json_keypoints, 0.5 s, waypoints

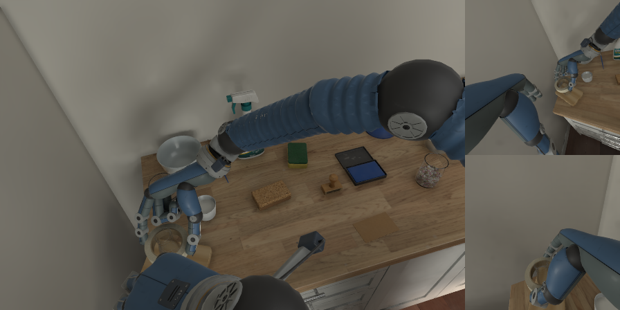R 881 -90 1042, -18 63 -75, 96 27 0, 68, tips 26 12 198, 27 140 200, 11 72 101, -19 69 90. L 657 46 1205, 0 0 -100, -100 0 0, 154, tips 26 17 196, 37 -167 198, 7 -168 200, -22 -169 194. Camera 472 138 1775, 41 -55 -73, -86 -51 -10
{"right": {"points": [902.3, -166.2, 1132.4, 838.5, -101.9, 1042.2, 923.4, -78.5, 1041.9], "thumb": [26.4, 11.9, 198.2], "index": [26.6, 139.8, 199.8], "middle": [10.7, 71.8, 100.7], "ring": [-18.6, 68.6, 89.9]}, "left": {"points": [657.4, 46.1, 1325.0, 570.5, 46.1, 1205.1, 744.1, 46.3, 1204.8], "thumb": [26.5, 17.3, 196.4], "index": [37.1, -167.1, 198.5], "middle": [7.1, -167.7, 199.6], "ring": [-22.1, -168.6, 193.7]}}

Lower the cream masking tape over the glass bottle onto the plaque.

{"right": {"points": [900.9, -167.5, 1046.7, 845.2, -100.7, 956.2, 915.9, -81.8, 956.3], "thumb": [28.1, 33.0, 197.2], "index": [28.2, 119.1, 199.7], "middle": [10.7, 71.9, 100.6], "ring": [-18.5, 68.5, 90.0]}, "left": {"points": [656.7, 45.8, 1325.3, 569.7, 45.9, 1205.4, 743.3, 46.1, 1205.2]}}
